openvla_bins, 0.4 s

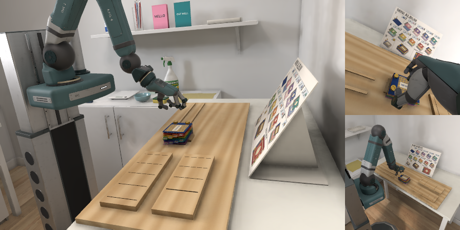R 6 -18 1023, 26 84 48, 85 3 -53, 31, tips 16 15 108, 16 79 109, 6 43 74. Base. Camera 414, -9 -95 -31

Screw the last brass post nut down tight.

123 91 116 98 90 134 84 128 128 128 128 128 128 128 128 128 128 128 128
